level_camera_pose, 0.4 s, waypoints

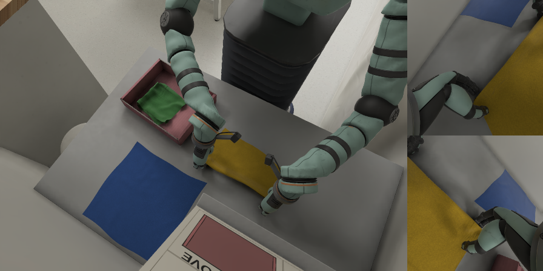R -10 777 235, 20 93 32, -50 38 -78, 35, tips 13 16 105, 18 64 105, 3 63 105. L 171 777 106, 22 93 31, 54 -38 75, 36, tips 13 -15 105, 18 -63 105, 4 -64 106. Base. Camera 1598, -3 93 36, 100 3 0
R497694309520593532450538422035t500500500i500500500m500500500 L543694277522593531554462575036t500500500i500500500m500500500 B500500500

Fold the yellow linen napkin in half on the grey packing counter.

R497693308520593532450538422036i499501500m500499500 L542693276522593531554462575036i500499500m500501500
